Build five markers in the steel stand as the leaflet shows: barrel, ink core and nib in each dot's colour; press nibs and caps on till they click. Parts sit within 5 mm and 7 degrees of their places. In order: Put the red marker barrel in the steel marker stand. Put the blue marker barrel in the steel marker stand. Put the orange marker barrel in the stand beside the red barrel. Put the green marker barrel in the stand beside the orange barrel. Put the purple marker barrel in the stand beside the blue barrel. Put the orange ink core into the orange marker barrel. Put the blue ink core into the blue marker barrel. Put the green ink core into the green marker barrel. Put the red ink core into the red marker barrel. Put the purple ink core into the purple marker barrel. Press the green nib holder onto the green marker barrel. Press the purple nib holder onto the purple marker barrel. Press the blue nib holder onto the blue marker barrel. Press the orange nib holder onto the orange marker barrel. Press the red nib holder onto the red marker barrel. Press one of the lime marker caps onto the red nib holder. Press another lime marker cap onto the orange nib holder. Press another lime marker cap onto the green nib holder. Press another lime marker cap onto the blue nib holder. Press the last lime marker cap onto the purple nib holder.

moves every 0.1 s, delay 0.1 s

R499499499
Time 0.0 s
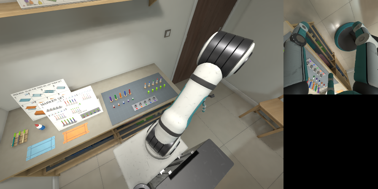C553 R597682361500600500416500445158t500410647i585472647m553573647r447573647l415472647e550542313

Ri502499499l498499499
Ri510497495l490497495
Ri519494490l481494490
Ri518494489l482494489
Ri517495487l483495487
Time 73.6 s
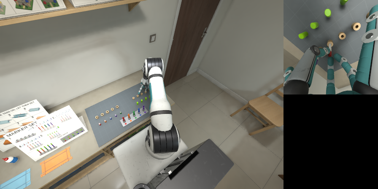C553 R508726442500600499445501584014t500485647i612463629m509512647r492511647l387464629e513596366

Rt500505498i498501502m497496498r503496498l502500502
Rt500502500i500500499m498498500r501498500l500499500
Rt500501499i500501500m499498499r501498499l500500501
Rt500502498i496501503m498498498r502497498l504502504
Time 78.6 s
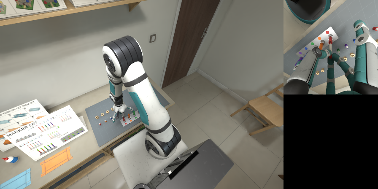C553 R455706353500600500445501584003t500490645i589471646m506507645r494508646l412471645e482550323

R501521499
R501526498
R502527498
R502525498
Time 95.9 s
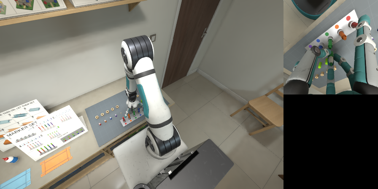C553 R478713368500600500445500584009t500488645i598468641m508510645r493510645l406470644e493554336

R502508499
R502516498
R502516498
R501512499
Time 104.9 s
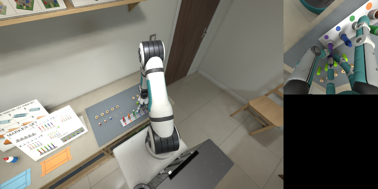C553 R501724383500600500445500584009t500488645i597469642m507510644r492510645l411471645e507564351

R501504499
hold
Rt500517489i502499499m492488491r510488491
R501500498t500506496i501500500m497496497r504496497
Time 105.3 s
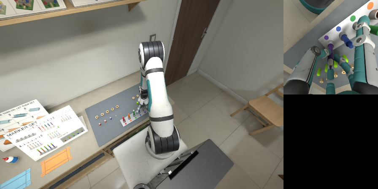C553 R501725383500600500445500584009t500488645i597469642m507510644r492510645l411471645e507565351

R501498498t500499500m500500501r499500500
R501498499i499500501m500500499r499500500
Rm500500499
Rt500500499m500501499r500500499
Rt500497500i502500499m502502500r498502500l498499499
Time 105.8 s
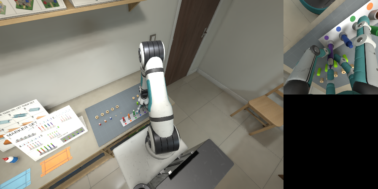C553 R501724382500600500445500584013t500486645i597469642m508512645r491512645l411471645e507565350

Rt500492500i506498496m505507501r495507500l491497495
R500498499t500487501i508497494m507509502r493510501l487496493
R500487500t500491501m505507502r495507501l487496492
R499475499i509497493r498504501l486496490
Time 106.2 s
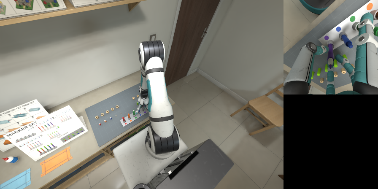C553 R501722382500600500445500584034t500474646i603466638m514520646r485520646l399467638e507563349

R492468496i507498494
R482467493m501501500l493497494
R468477490l496498497
R456489488i504499497
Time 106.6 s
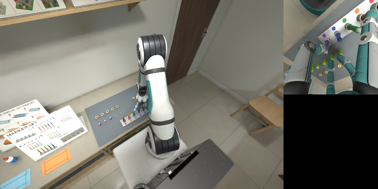C553 R493710380500600500445500584037t500473646i607465635m515521646r485521646l389464630e503554340

R451497486l499500499
R451499486i504499497
R452501485i504499496
R453503485
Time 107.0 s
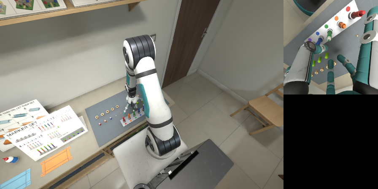C553 R472709375501600500445500584037t500473646i611464631m515522646r485521646l388464630e491554336

R453505486i503499497
R452506487
R453508486
R453510486
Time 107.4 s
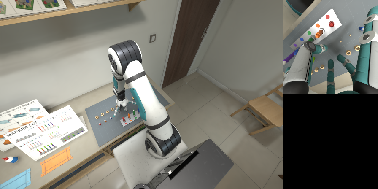C553 R451712369501600500445501584037t500473646i611464631m515522646r485521646l388464629e479559332

R454512486
R455515487
R457519488
R461523488
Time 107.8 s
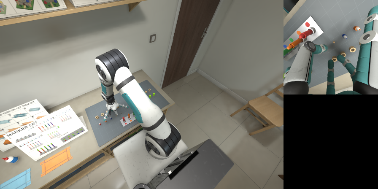C553 R431719363501600500445501584037t500473646i611464631m515522646r485521646l388464629e467567330

R469526490
R479527493
R489522497
R496516498
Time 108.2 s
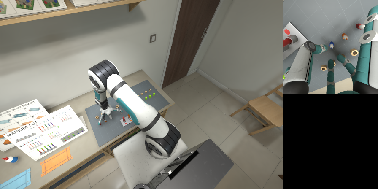C553 R421730360501600500445501584037t500473646i611464631m515522646r485521646l388464629e459576330

R500508499
hold
hold
hold
hold
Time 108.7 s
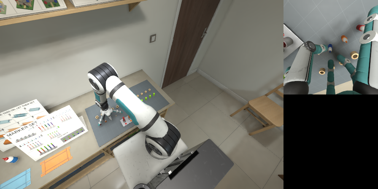C553 R420733360500600500445500584037t500473646i611464631m515522646r485521646l388464629e457580331

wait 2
R502498501
hold
R501499500
hold
R501501499t500501500i501499498m499499500r501499500
